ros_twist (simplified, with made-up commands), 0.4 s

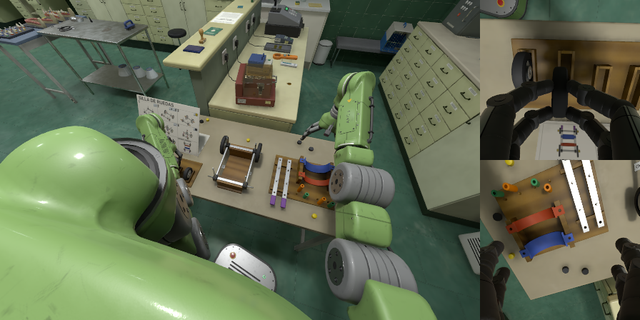R 656 -34 270, -1 0 -100, 8 100 0, 126, tips 18 -74 147, 18 74 147, -18 74 147, -18 -74 147. L 320 563 114, 1 0 -100, -24 97 0, 12, tips 19 14 145, 18 -14 145, -18 -14 145, -18 14 145. Base. Head 30 55. Camera 95 38 793, 49 28 -83, 50 -86 0

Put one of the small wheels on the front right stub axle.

right_twist: {linear: {x: 0.000, y: 0.000, z: 0.000}, angular: {x: 0.00, y: 0.00, z: 0.00}}
right_gripper: {position: 0.126}
right_thumb: {thumb_x: 0.000, thumb_y: 0.000, thumb_z: 0.000}
right_index: {index_x: 0.000, index_y: 0.000, index_z: 0.000}
right_middle: {middle_x: 0.000, middle_y: 0.000, middle_z: 0.000}
right_ring: {ring_x: 0.000, ring_y: 0.000, ring_z: 0.000}
left_twist: {linear: {x: 0.173, y: -0.128, z: 0.082}, angular: {x: -0.07, y: -0.09, z: 0.00}}
left_gripper: {position: 0.000}
left_thumb: {thumb_x: 0.000, thumb_y: 0.000, thumb_z: 0.000}
left_index: {index_x: 0.000, index_y: 0.000, index_z: 0.000}
left_middle: {middle_x: 0.000, middle_y: 0.000, middle_z: 0.000}
left_ring: {ring_x: 0.000, ring_y: 0.000, ring_z: 0.000}
cmd_vel: {linear: {x: 0.000, y: 0.000}, angular: {z: 0.000}}
head: {pan: 0.00, tilt: 0.00}
